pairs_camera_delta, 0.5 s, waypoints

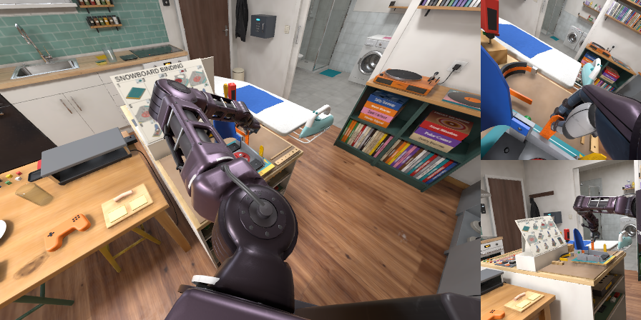R 35 -132 768, -17 52 84, 76 -47 44, 0, tips 13 33 104, 21 44 106, 4 45 104, -8 36 47, -18 35 43. Base. Head -78 46. Camera 609, 0 -69 -72

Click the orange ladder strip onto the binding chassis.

position x=+0 y=+13 z=+13 rotation rx=-0.7 ry=-0.3 rz=+0.3 thumb thumb_x=+5 thumb_y=+34 thumb_z=-20 index index_x=-6 index_y=-19 index_z=-10 middle middle_x=-1 middle_y=-14 middle_z=-9 ring ring_x=+0 ring_y=+0 ring_z=+0 little little_x=+1 little_y=+0 little_z=+1 | base forward=+0 left=+0 turn_left=+0.0
